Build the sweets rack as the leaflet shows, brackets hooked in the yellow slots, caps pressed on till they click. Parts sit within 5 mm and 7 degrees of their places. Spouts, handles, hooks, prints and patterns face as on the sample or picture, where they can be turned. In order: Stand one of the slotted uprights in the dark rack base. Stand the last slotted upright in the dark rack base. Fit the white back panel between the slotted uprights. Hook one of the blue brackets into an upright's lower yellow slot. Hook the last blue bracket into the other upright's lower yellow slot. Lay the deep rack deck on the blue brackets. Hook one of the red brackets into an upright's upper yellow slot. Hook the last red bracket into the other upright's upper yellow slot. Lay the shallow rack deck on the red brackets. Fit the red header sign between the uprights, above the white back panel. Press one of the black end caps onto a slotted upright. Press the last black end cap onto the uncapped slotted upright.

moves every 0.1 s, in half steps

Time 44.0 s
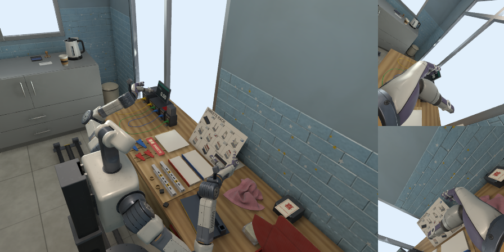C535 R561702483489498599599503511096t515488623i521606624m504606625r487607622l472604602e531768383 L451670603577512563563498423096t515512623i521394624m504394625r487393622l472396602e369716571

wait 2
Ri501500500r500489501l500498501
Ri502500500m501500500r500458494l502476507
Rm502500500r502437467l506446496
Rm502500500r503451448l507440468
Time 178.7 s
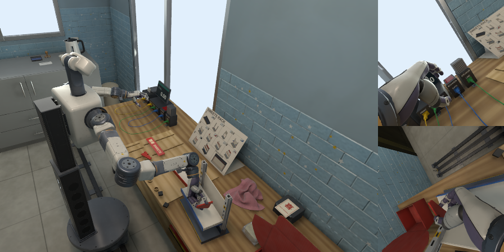C535 R538737435566523428456589488014t514526624i516565625m506545563r490543556l478542551e453686435 L430743680560579511424561475064t515493624i524414626m506413625r490460566l478461560e300714662

R559508449485508479500
R560510483491504488500
R551512508
R532510514500500498500
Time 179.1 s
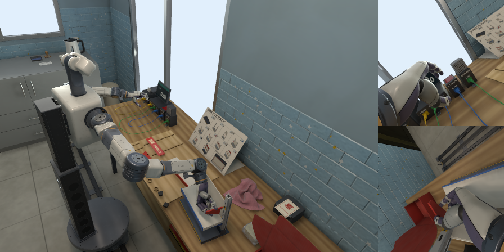C535 R548739432565514425462591484014t514526624i516565625m506545563r490543556l478542551e461683440 L430743680560579511424561475064t515493624i524414626m506413625r490460566l478461560e300714662

hold
Rt502515496i501486496
hold
hold
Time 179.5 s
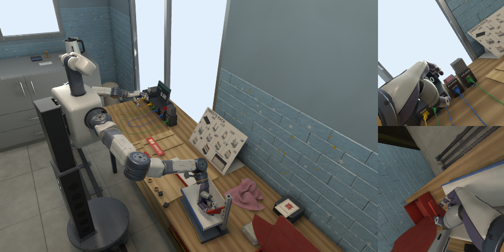C535 R549739432564514425463592485014t514526624i515565625m506545563r490543556l478542551e462683441 L430743680560579511424561475064t515493624i524414626m506413625r490460566l478461560e300714662

hold
hold
R500500502
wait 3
R502500500
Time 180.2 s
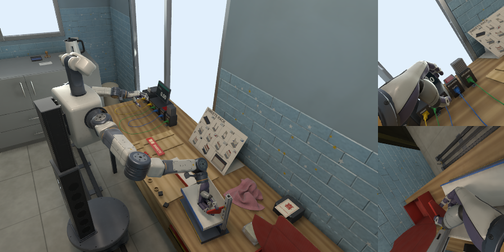C535 R549739432565514425463591485014t514526624i515565625m506545563r490543556l478542551e462683441 L430743680560579511424561475064t515493624i524414626m506413625r490460566l478461560e300714662

R505498497498500502500
R507498496
R508498500
R509500504
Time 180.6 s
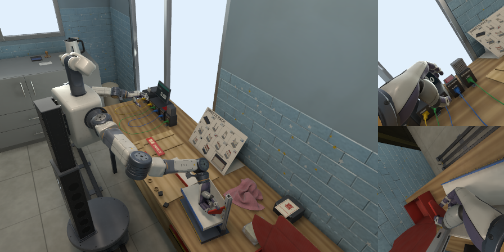C535 R551739432564514425462591484014t514526624i515565625m506545563r490543556l478542551e463683442 L430743680560579511424561475064t515493624i524414626m506413625r490460566l478461560e300714662

R511500506
R511500506
R511500506
R509500504
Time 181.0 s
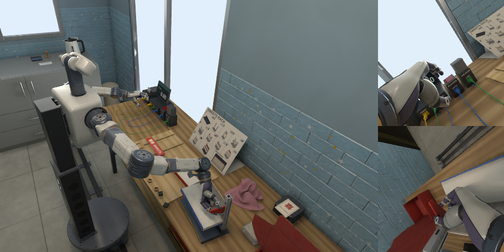C535 R553739433564514425462591484014t515526624i515565625m506545563r490543556l478542551e466682444 L430743680560579511424561475064t515493624i524414626m506413625r490460566l478461560e300714662

hold
hold
hold
R500502500
R500508500500500502500
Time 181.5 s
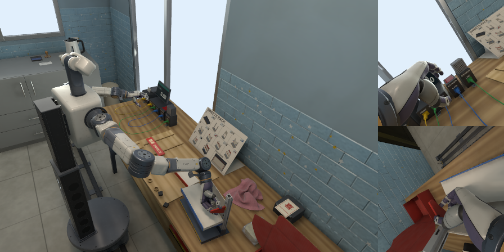C535 R553739433564514425462591484014t515526624i515565625m506545563r490543556l478542551e466682445 L430743680560579511424561475064t515493624i524414626m506413625r490460566l478461560e300714662

R500512500
R500512502498500502500
R500512502
R500512502
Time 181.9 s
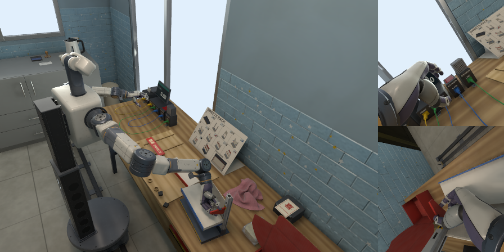C535 R553742433564514425461590484014t516526624i515565625m506545563r490543556l478542551e467682446 L430743680560579511424561475064t515493624i524414626m506413625r490460566l478461560e300714662

R500510500
R500506500500500502500
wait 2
Rt498511497i502489497
Rt499504499i500496499
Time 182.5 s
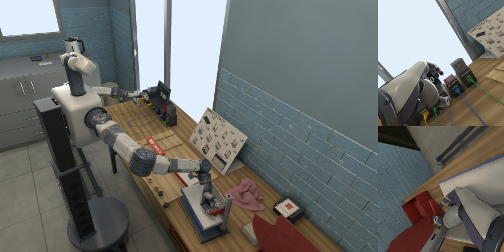C535 R553742433564515425460590484014t518526624i515565625m506545562r490543556l478542551e468682446 L429743680560579511424561475064t515493624i524414626m506413625r490460566l478461560e300714662

Rt500499500i500501500
Rt500497500i500503500
Rt499496500i500505500
Rt497493500i500508500m500499505r500498504l500498504
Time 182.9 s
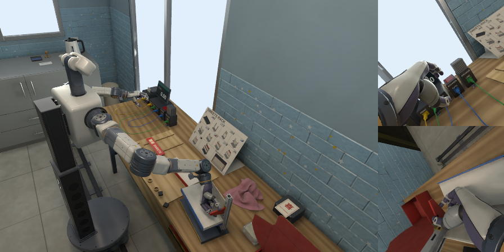C535 R553743433564515425460590484019t519522624i515568625m506545562r490543556l478542551e468682446 L430743680560579511424561475064t515493624i524414626m506413625r490460566l478461560e300714662

Rt496493500m500498507r500499504l500499503
Rm500498508r500498507l501498506
Rt499501500m500500506r500500504l500500503
Rm500501504r500500503l500500503
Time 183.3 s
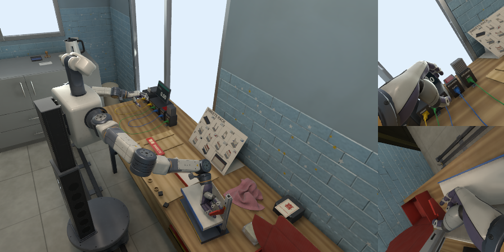C535 R553743433564515425460590484027t515516624i515575625m506543571r490541563l478540556e468682446 L430743680560579511424561475064t515493624i524414626m506413625r490460566l478461560e300714662

R498500502r500500502l500500502
R483496518m500500502r500500502
R463488530m500500501
R436472518r500499501l501500501
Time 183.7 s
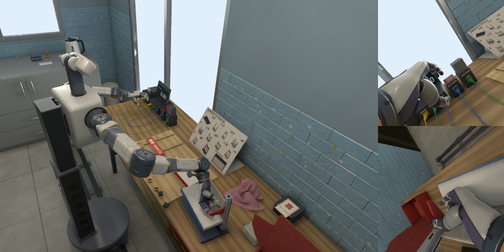C535 R550742436564515425460590484025t515519624i515575625m506543574r490541565l478540558e466682445 L430743680560579511424561475064t515493624i524414626m506413625r490460566l478461560e300714662

R419462503501498504500r500499501e429518444
R416476518503490514500l500499501e437520454
R428498554503484526500l500499501e466510476
R439514580505480532500e495502497
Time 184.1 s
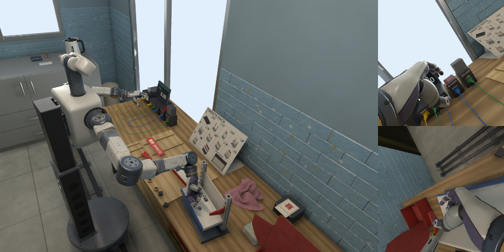C535 R534738442567522429453587483025t515519624i515575625m506544574r490540566l478539559e455685436 L429742680560579511424561476064t515493624i524414626m506413625r490460566l478461560e300714662

R447522589505478534500e509498506
R450522590507478533500e517496511
R447522589507478535500e524494515
R445522589509478535500
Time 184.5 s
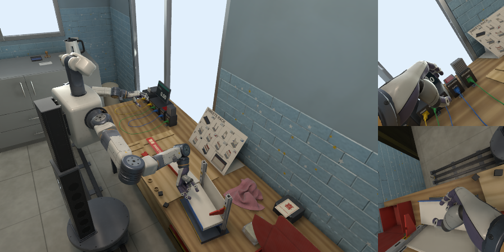C535 R523742460570541441438575478025t515519624i515575625m506544574r490540566l479539560e457684438 L430743680560579511424561475064t515493624i524414626m506413625r490460566l478461560e300714662

R448522591509478535500
R450520590509478535500
R448520591509478535500
R445522589509478535500
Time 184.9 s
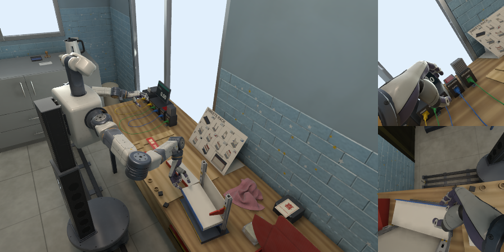C535 R513747479566560455426560471025t515519624i515575625m506544574r490540566l479539560e464683443 L430743680560579511424561475064t515493624i524414626m506413625r490460566l478461560e300714662

R445522589509478535500
R445520589511480534500
R445520589511480534500e545486548
R445518589511480532500e546484556
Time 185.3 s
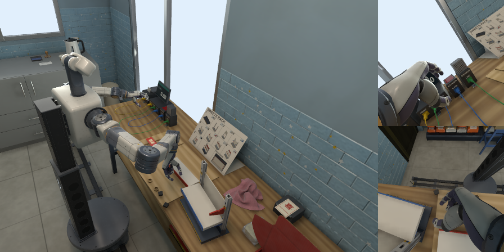C535 R501752497556577469418544463025t515519624i515575625m506544574r490540566l479539560e473681452 L430743680560579511424561475064t515493624i524414626m506413625r490460566l478461560e300714662

R443520590511478532500e545484560 Le500498500
R443520590513478534500e544490562
R445518587513478534500e540494565
R443518590513480534500e539494569
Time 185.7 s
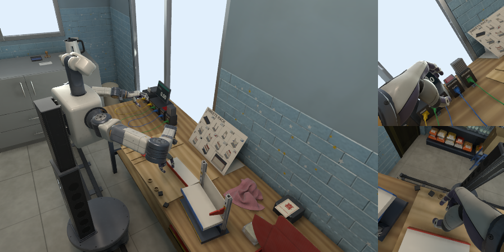C535 R489756516540590484416529453025t515519624i515575625m506544574r490540566l479539560e482678464 L430743680560579511424561475064t515493624i524414626m506413625r490460566l478461560e300714662

R443518588513480532500e536500574
R443518588515478532500e532504575
R443518588515478532500e529508571
R441518588515478532500e526512576
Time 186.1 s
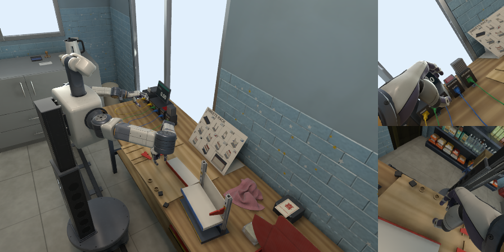C535 R477760534520598497419515443025t515519624i515575625m506544574r490540566l479539560e489679480 L430743680560579511424561475064t515493624i524414626m506413625r490460566l478461560e300714662

R441518588515478532500e522514577
R441518588515478532500e517520582
R441516588515478532500e513524581
R441518588515478532500e509530580
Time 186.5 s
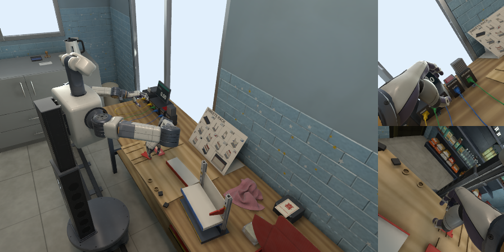C535 R464764553498600508427504432025t515519624i515575625m506544574r490540566l479539560e493682496 L430743680560579511424561475064t515493624i524414626m506413625r490460566l478461560e300714662

R441518586516478529500e503536581
R444522581516478527500e499536574
R453528567513482524500e495536564
R468536543510488516500e494530548
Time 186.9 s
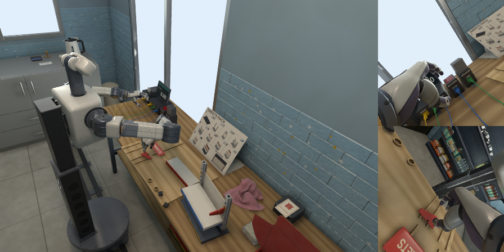C535 R452768569477596516437498422025t515519624i515575625m506544574r490540566l479539560e493690512 L430743680560579511424561475064t515493624i524414626m506413625r490460566l478461560e300714662

R488540519e495524524
R497530505
hold
hold
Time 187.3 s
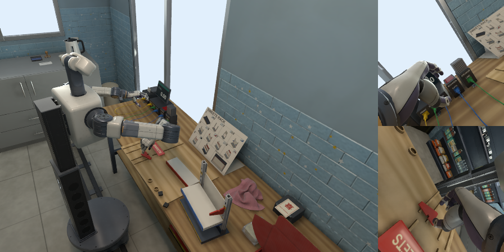C535 R450774572474595517439498421025t515519624i515575625m506544574r490540566l479539560e492693516 L430743680560579511424561475064t515493624i524414626m506413625r490460566l478461560e300714662

hold
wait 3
R500498498
hold
hold
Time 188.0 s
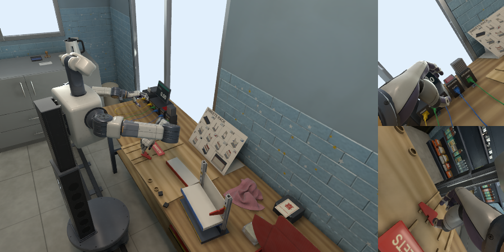C535 R450773572474595518439498421025t515519624i515575625m506544574r490540566l479539560e493693515 L430743680560579511424561475064t515493624i524414626m506413625r490460566l478461560e300714662

hold
R500524498
R500548498
R500558498
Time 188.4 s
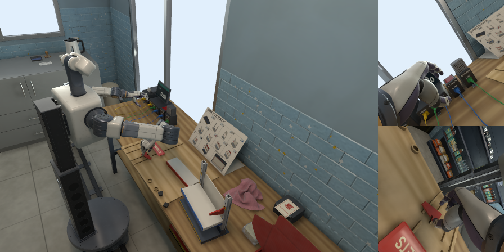C535 R450779572474595517439498421025t515519624i515575625m506544574r490540566l479539560e492696516 L430743680560579511424561475064t515493624i524414626m506413625r490460566l478461560e300714662

R500550500
R500530500
hold
R500500500
hold
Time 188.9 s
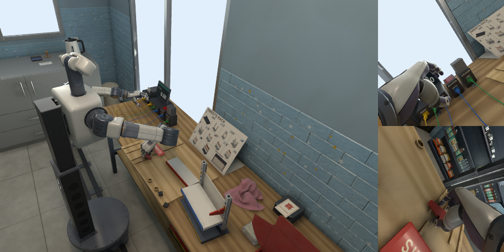C535 R450784572474595518439498421025t515519624i515575625m506544574r490540566l479539560e491699517 L430743680560579511424561475064t515493624i524414626m506413625r490460566l478461560e300714662

hold
Rt500505500i500495500
hold
Ri500495500
Rt500504500i500495500
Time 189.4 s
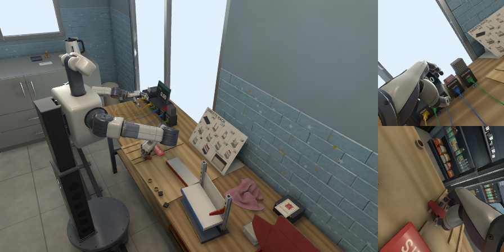C535 R450784572474595518439498421018t515523624i515570625m506544574r490540566l479539560e491699517 L430743680560579511424561475064t515493624i524414626m506413625r490460566l478461560e300714662

Ri500495500
Rt500504500i500495500
Rt500501500i500497500
Rt500507498i501492498m500500499r500500499l500500498
Rt501513497i502487496m500500497r500500497l501500497
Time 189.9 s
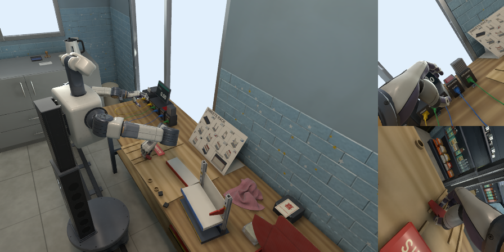C535 R450784572474595518439498421015t515525624i515566626m506544574r490540565l478539559e491699517 L430743680560579511424561475064t515493624i524414626m506413625r490460566l478461560e300714662

Rt501516496i502485495
Rt501517496i502485496m500500497r500500497l501501497
Rm500500497r500500497
Rm500500497r500500497l500500498
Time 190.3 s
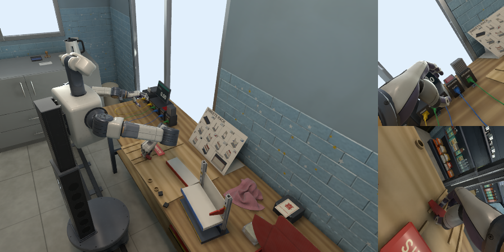C535 R450784572475595518439498421013t515526624i515566625m506544570r490540561l479540555e491699517 L430743680560579511424561475064t515493624i524414626m506413625r490460566l478461560e300714662

Rt501515496i502484495m500500497r500500497l500500498
hold
R500496500m500500497r500501497l500501498
R500474500
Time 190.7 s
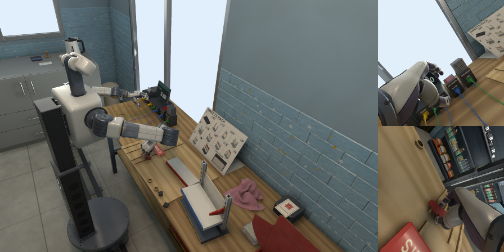C535 R450784572474595518439498421013t515526624i515565625m507544566r490541558l479540553e491699517 L430743680560579511424561475064t515493624i524414626m506413625r490460566l478461560e300714662

R502446502m500500497l500501498e509466492
R513420503497504495500m500501498r499501499e511448492
R528406506491508488500e511438492
R546400513485514479500e508436498
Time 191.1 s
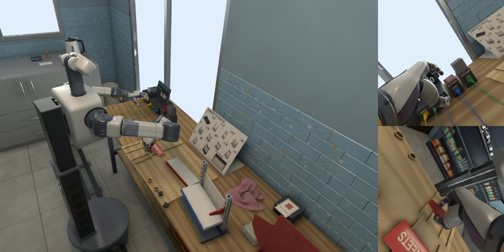C535 R454768572481597515436499423013t515526624i515565625m507545563r490541557l478541551e493690515 L430743680560579511424561475064t515493624i524414626m506413625r490460566l478461560e300714662

R558406514482518473500m500501499r500502499l500501500e504438509
R562412513481520469500e504438509
R563418509481520469500e499438513
R562422503483520469500e497440507
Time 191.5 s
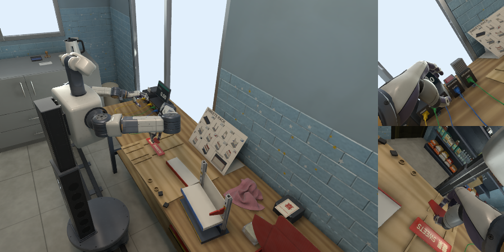C535 R468750574502600504426504433014t515526624i515565625m507546563r490543556l478542551e493678517 L430743680560579511424561475064t515493624i524414626m506413625r490460566l478461560e300714662

R558430496483520469500
R555436488483520467500
R554444483483520467500
R552448477483522469500
